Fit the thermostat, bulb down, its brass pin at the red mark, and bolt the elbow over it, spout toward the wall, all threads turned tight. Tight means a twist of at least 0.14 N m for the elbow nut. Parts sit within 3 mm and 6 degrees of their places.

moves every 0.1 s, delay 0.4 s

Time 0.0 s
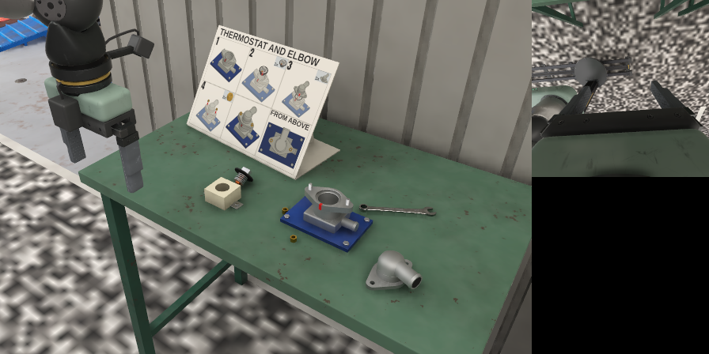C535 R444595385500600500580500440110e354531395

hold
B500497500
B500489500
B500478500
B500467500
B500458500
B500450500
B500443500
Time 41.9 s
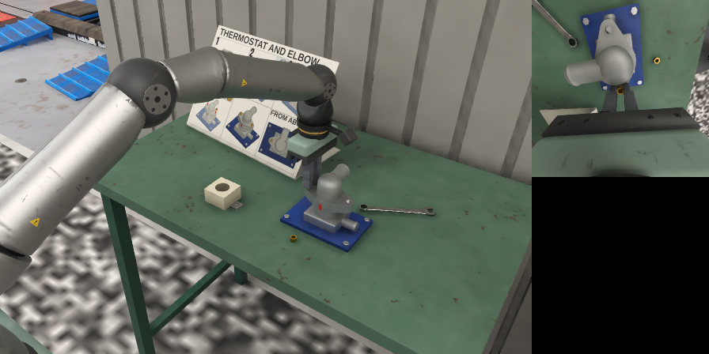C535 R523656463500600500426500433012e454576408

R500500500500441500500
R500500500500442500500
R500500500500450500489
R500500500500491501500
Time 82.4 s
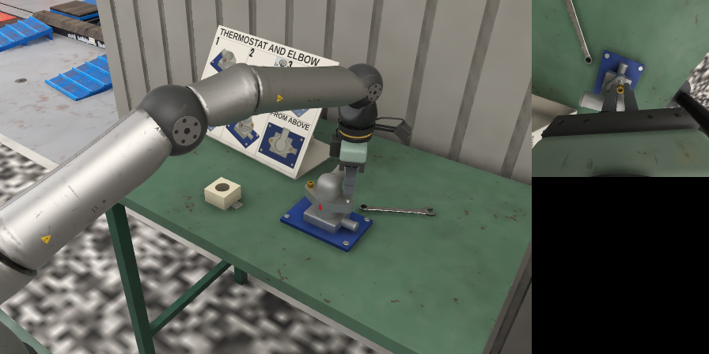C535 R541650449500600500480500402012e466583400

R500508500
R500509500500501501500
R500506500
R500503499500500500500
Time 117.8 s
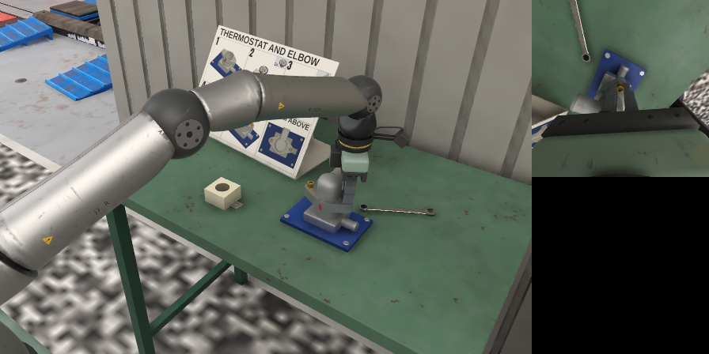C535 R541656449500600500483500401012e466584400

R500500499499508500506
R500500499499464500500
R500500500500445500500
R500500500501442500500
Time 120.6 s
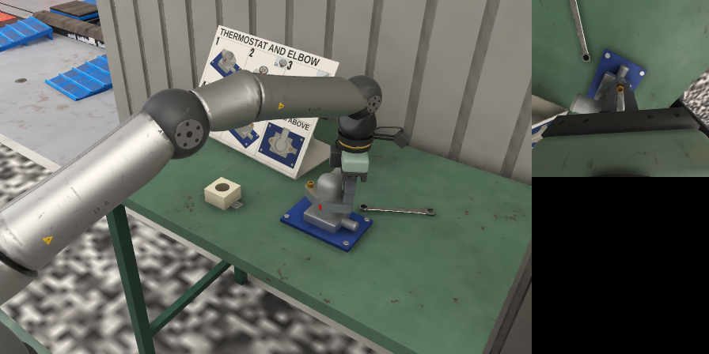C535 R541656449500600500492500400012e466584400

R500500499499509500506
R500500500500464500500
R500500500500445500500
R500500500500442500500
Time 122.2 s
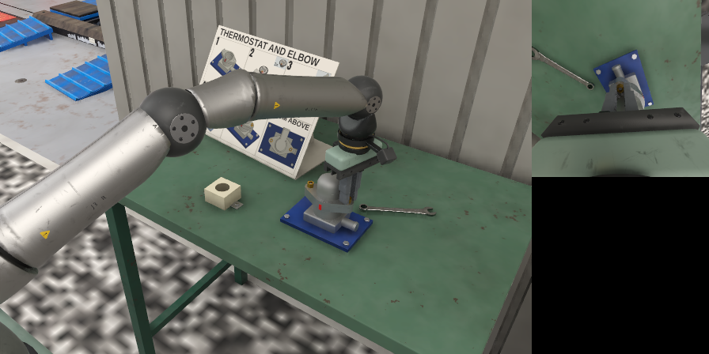C535 R541656449500600500414500450012e465585403

R500499500500442500500
R500499500500450500489
R500500500500491500500
R500500500500535500500
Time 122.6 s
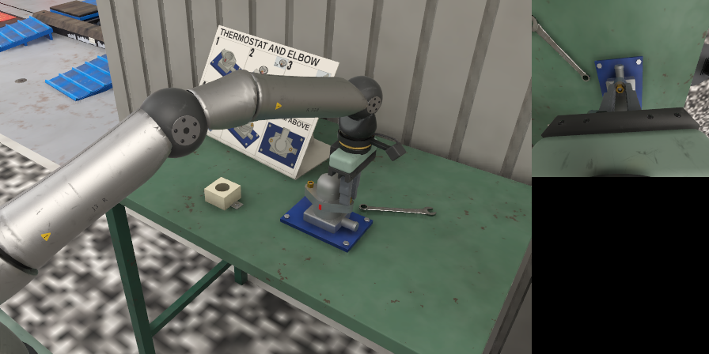C535 R541656449500600500449500414018e465585402

R500500500500555500500
R500500500500559500500
R500500499499559500500
R500500500500495500510
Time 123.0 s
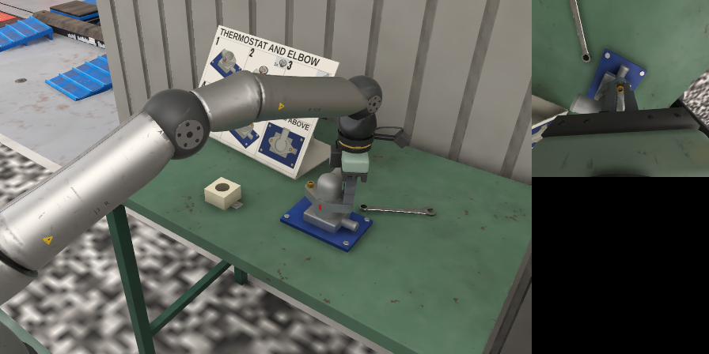C535 R541656449500600500484500401012e466585400

R500500500500470500506
hold
hold
hold
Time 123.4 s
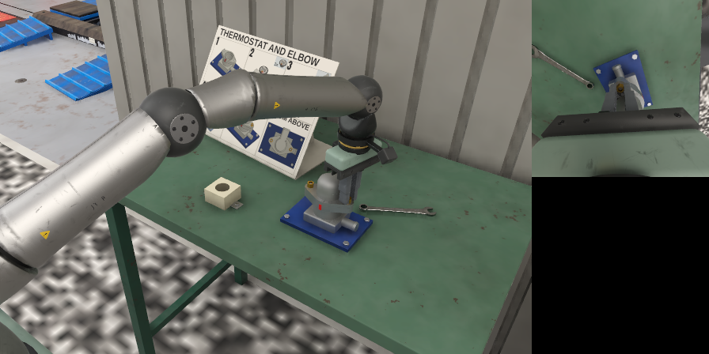C535 R541656449500600500421500438012e465585403

R500490499
R500479500
R500468499
R499461499
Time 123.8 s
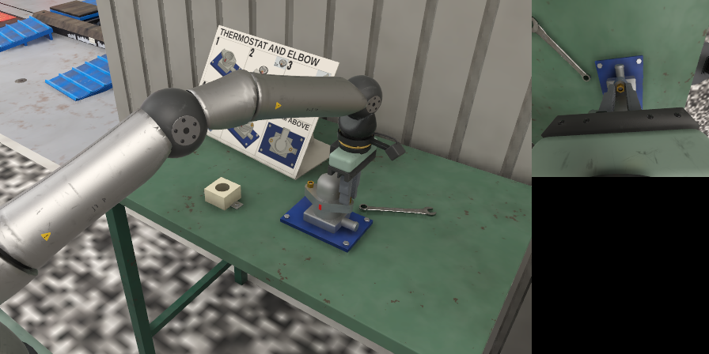C535 R541656449500600500438500421018e465585402

R494459496
R487461491
R482467487500500500500
R480473486500500500540
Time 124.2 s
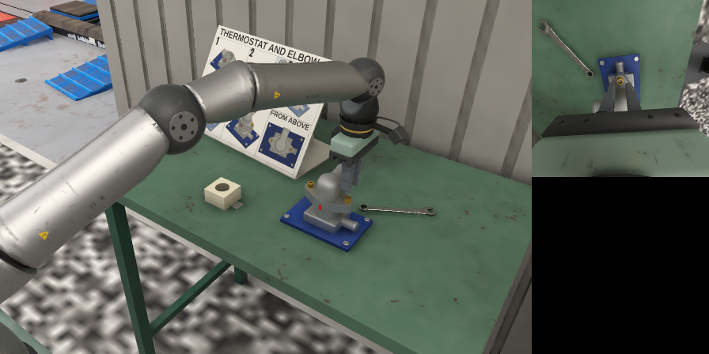C535 R541645449500600500438500421018e465583401

R483481489500500500540
R489488493500500500540
R495495497500500500540
R499498499500500500540
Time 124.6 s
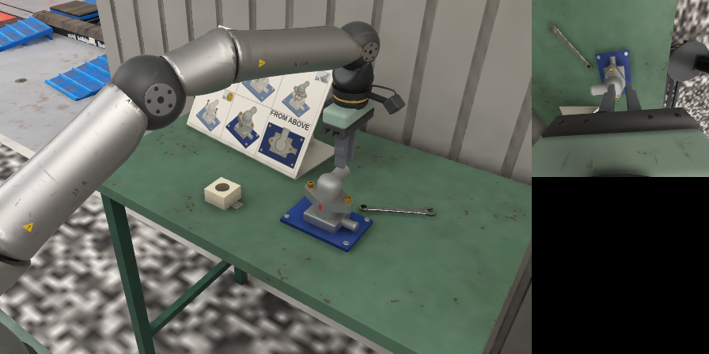C535 R536631445500600500438500421018e459571398

R500500500500500500509
hold
hold
hold
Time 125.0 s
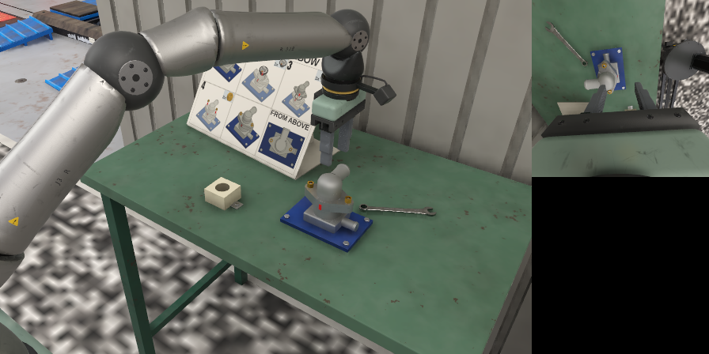C535 R531625442500600500438501421058e453562395

hold
hold
hold
hold
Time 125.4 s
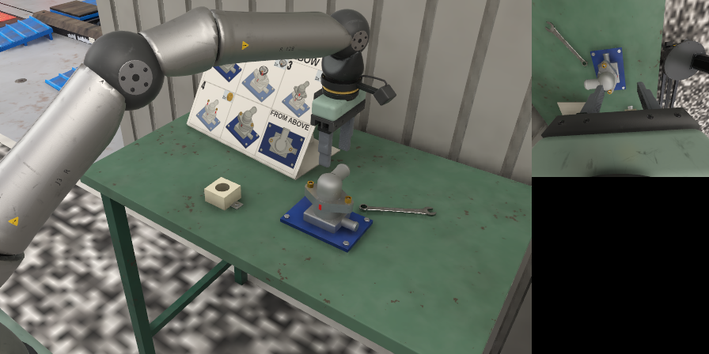C535 R531625442500600500438501421060e453562395

hold
hold
hold
hold
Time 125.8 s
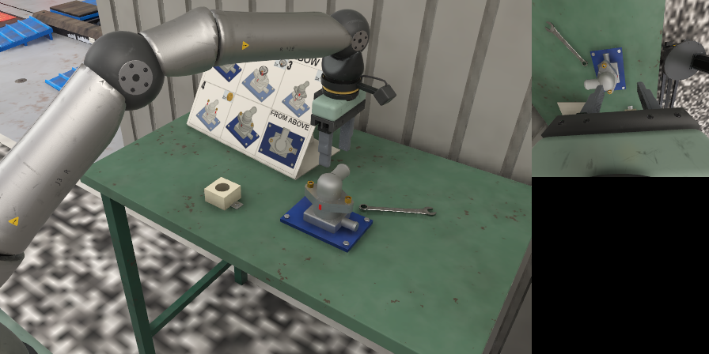C535 R531625442500600500438501421060e453562395

hold
hold
hold
hold
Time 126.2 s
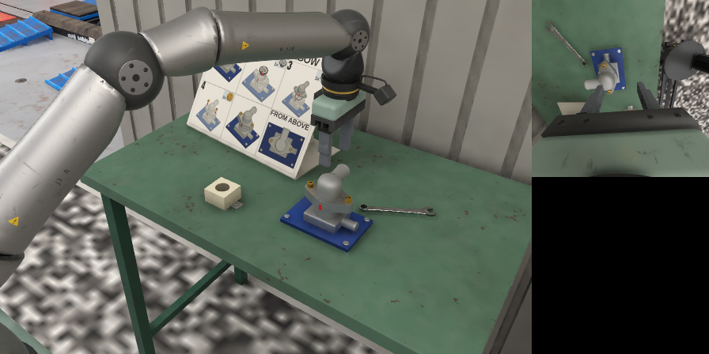C535 R531625442500600500438501421060e453562395

done
